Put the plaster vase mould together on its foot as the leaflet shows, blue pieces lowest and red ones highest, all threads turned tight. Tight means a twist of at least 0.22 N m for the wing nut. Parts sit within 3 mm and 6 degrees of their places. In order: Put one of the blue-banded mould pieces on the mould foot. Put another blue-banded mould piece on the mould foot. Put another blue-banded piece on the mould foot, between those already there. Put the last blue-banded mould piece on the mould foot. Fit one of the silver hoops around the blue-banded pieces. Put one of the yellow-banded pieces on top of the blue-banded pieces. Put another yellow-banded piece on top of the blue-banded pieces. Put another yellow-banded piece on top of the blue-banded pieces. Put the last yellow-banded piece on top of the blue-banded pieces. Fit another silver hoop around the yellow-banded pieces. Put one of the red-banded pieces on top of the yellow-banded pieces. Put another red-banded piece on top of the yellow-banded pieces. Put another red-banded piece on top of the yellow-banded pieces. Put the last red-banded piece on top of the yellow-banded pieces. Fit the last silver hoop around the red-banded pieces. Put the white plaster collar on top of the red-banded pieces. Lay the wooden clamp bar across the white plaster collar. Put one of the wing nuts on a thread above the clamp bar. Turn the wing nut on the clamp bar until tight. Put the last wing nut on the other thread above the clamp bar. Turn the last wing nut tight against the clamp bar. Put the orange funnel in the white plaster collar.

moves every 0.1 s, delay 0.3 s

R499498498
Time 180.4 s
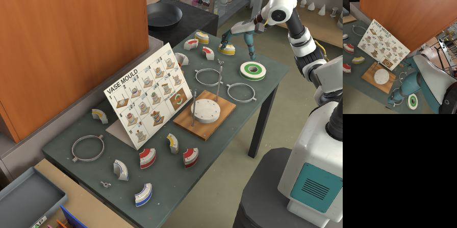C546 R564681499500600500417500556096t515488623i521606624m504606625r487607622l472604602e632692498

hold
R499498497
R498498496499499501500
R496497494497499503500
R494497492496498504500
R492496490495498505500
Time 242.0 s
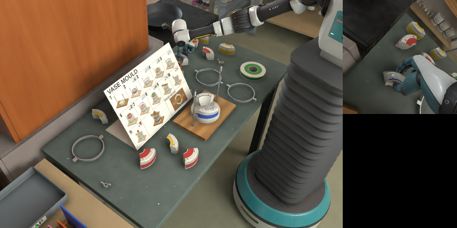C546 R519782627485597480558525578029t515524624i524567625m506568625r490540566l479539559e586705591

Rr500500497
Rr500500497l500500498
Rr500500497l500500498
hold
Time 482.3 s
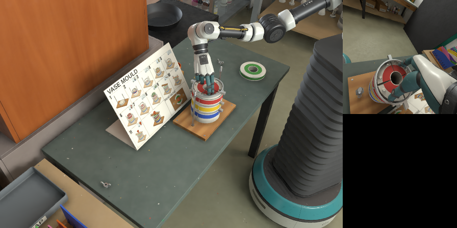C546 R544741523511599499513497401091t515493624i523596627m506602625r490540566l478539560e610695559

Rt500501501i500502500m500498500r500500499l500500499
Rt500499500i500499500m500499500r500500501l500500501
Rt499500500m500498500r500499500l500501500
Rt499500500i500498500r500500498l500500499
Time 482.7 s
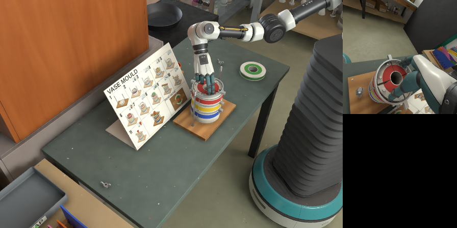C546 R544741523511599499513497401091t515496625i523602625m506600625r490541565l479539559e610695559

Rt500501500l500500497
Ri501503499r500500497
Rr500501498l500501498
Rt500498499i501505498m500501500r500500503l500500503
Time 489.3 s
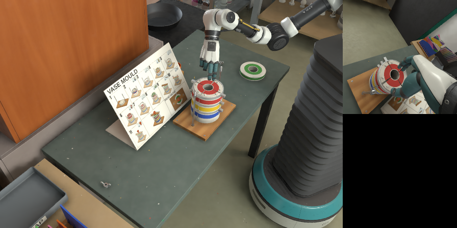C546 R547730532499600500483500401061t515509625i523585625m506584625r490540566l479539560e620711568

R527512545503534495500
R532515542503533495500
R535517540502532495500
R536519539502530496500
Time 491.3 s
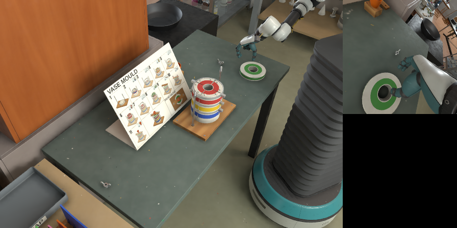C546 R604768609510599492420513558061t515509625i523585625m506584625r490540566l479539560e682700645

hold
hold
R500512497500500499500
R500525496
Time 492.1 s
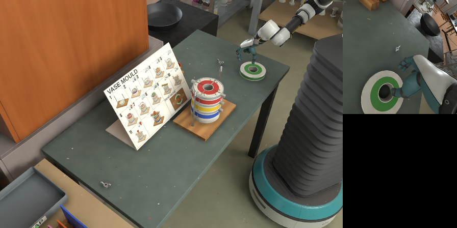C546 R604777609511599491421514560061t515509625i523585625m506584625r490540566l479539560e689712636

R499509499
R499503499500500500500
hold
R500499499t500507500i500494500m500494500
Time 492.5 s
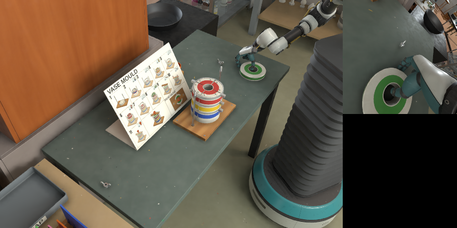C546 R604785609511599492421514560061t515509625i523585625m506584625r490540566l479539560e692719628

Rt500513500i500488500m500488500
Ri500488500m500488500
Rt500511500i500488500m500488500
Rt500503499i500498500m500498499
Rt501515496i499494498m500493497r500500498l500500498
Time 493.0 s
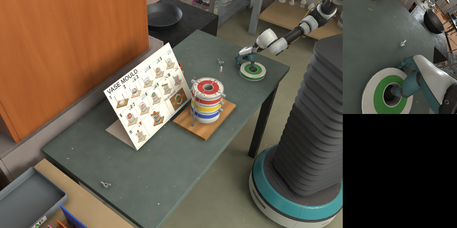C546 R604785609511599492421514560050t515514625i523579625m506579625r490540566l479539560e692719628

Rt502528492i499489497m499489495r500500497
Rt503531491i499486497m499486496l500500497
Rt503531490i499484496m499484495r500500497
Rr500500497l501501497
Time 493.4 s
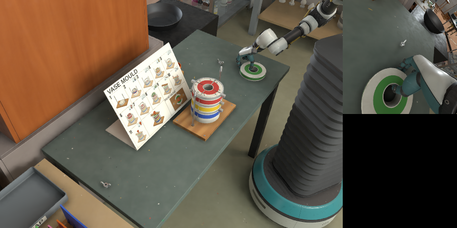C546 R604785609511599492421514560039t515520624i523574625m506574625r490540565l479539558e692719628

Rt502531491
Rr500500497l501501498
Rl500500498
Rr500500497l500500498
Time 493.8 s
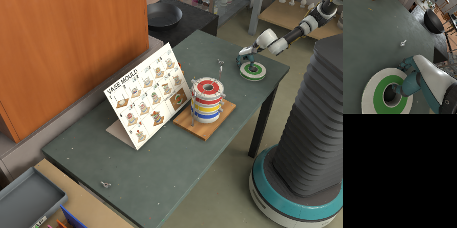C546 R604785609511599492421514560039t515520624i524574625m506574625r491540561l479540555e693719628

hold
Rr499501498l500501498
R498499498
hold
R498499498r500501499l500501499
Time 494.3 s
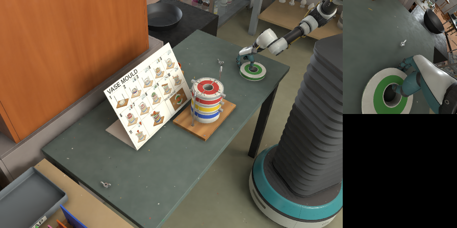C546 R604785609511599492421514560038t515520624i524574625m506574625r490540558l479540552e692719628

hold
hold
Rr500502499
R499493499
R499484498
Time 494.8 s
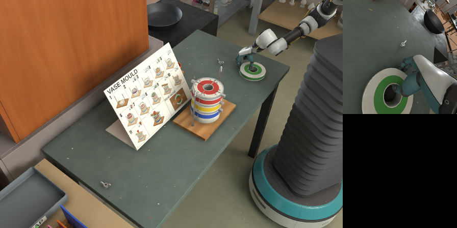C546 R604785608511599492421514560038t515520624i524573625m506574625r490542556l478542551e692719628

R496473496
R491465494
R482462488
R471463482501499499500
R460465475
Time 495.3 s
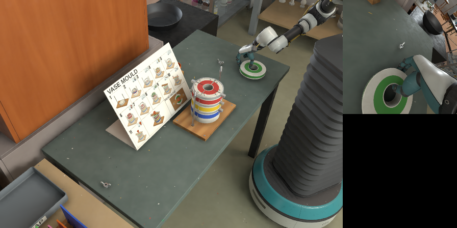C546 R603778608511599492421514560039t515520624i524573625m506573625r490543556l478542551e689715633

R451469469501499500500
R445472466
R443475464502500501500
R442474464502501502500
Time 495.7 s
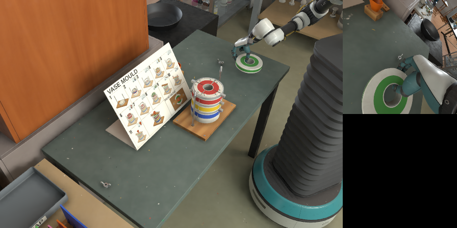C546 R593766602511599493421513560038t515520624i524573625m506573625r490543556l478542551e679720628

R443474465503502504500
R445468468504505505500
R451463472505508506500
R455455476506511505500
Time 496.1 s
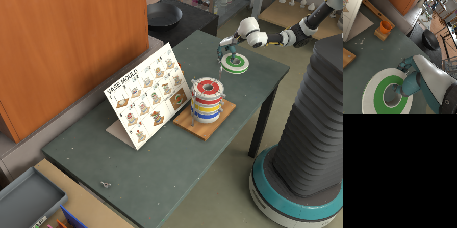C546 R568755587509599495421510560038t515520624i524573625m506573625r490543556l478542551e653732592

R459449480506514501500
R463448480504514497500
R469453478501511494500
R477464473498506492500
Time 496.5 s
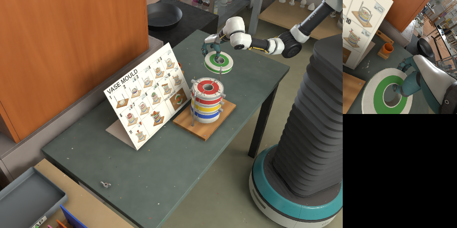C546 R550743578503600501427502568038t515520624i524573625m506573625r490543556l478542551e639727575

R483472467496502493500
R489481457495497496500
R493487446494492498500
R497494439493489500500
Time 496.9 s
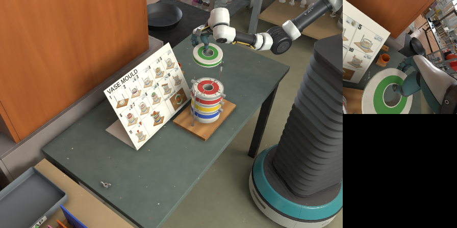C546 R536725568513599502439506579038t515520624i524573625m506573625r490543556l478542551e617705557

R500502437493487502500
R502511445494488503500
R502517457495491503500t504531490i498484496m500485495
R502520472497494502500
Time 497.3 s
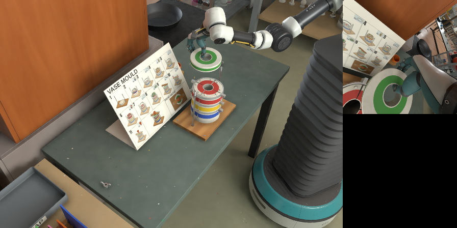C546 R533722546515599496431513571038t515520624i524573625m506573625r490543556l478542551e617699545

R502522484498496501500
R503518492
R502508497
hold
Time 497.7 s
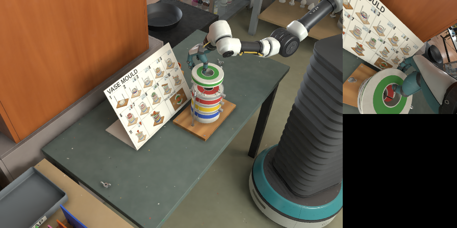C546 R533730530512599493422514561038t516520624i524573625m506573625r490543556l478542551e621701540

R502497499499500500500
Rt501531490
R502497500
hold
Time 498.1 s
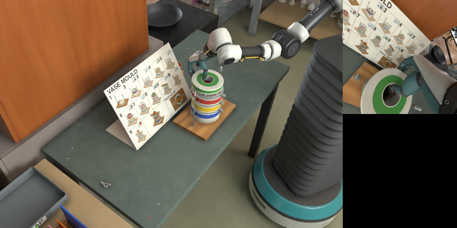C546 R533734528512599492422514560038t517520624i524573625m506573625r490543556l478542551e622702540

R504499503499501499500
R506502504499501498500
R506505504
R503505502
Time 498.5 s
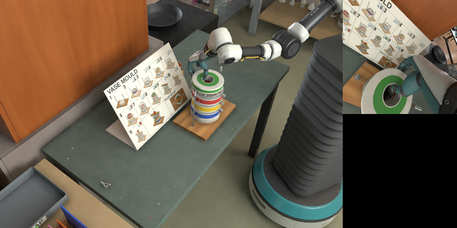C546 R533734529512599492422514560038t516520624i524573625m506573625r490543556l478542551e622702540

R501505500
R501504499
R502503499
R502502500
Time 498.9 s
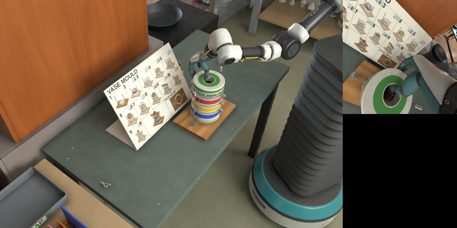C546 R535737530513599491422516561038t516520624i524573625m506573625r490543556l478542551e623704541

R501501500
R501500500
hold
hold
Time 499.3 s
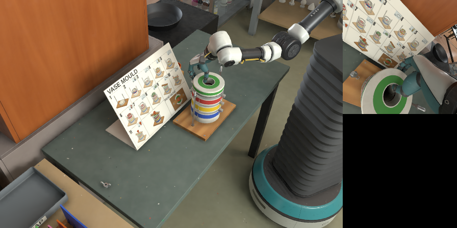C546 R535739530513599491422516561038t516520624i524573625m506573625r490543556l478542551e624704542

hold
R502498500
R503498500
R504498500
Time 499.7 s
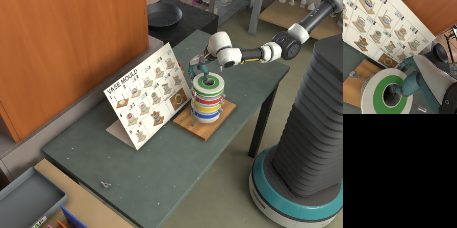C546 R535740530514599491422516561038t516520624i524573625m506573625r490543556l478542551e623704542

hold
hold
hold
R501498500
R501499500
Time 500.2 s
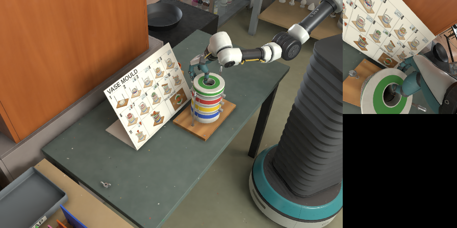C546 R535740530514599491422516561038t516520624i524573625m506573625r490543556l478542551e624705542

R501500500
R502500500t500531490
R502500500
hold
hold
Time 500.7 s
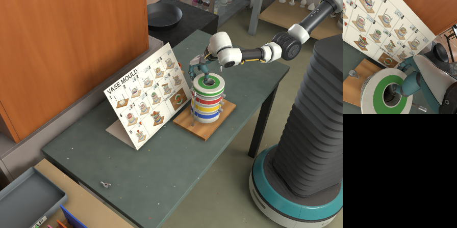C546 R535740530514599491422516561038t516520624i524573625m506573625r490543556l478542551e624705542

R502496499
R502493499
R502491499
R501490499
R501491500
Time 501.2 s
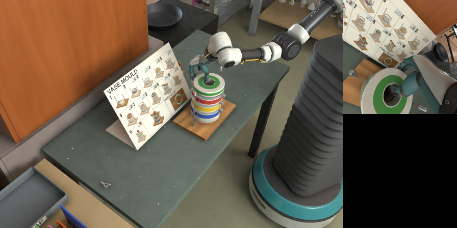C546 R535740530514599491423517561038t516520624i524573625m506573625r490543556l478542551e624705542

hold
hold
hold
R501499499501503500500
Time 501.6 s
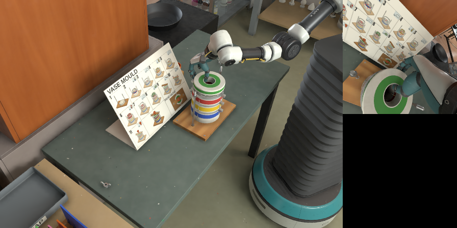C546 R535738530513599491422516561038t514520624i524573625m506574625r490543556l478542551e624704542

R500500498502505500500
R500501497
R501501498
R501501499500500500500
R502500500
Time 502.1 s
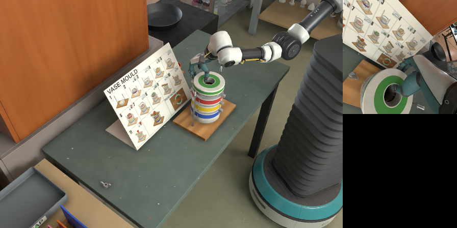C546 R535738530513599492424515564038t514520624i524573625m506574625r490543556l478542551e623704541

R502499500
hold
hold
hold
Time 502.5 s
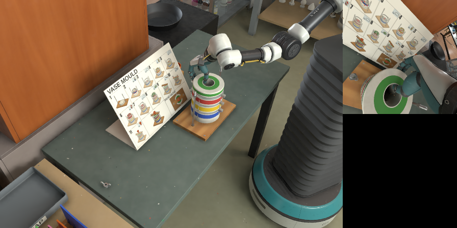C546 R535740530513599493425514565038t514520624i524573625m506574625r490543556l478542551e623703541

R501498500t503531490m500485495
R501499500
R501499500
R501500499
hold
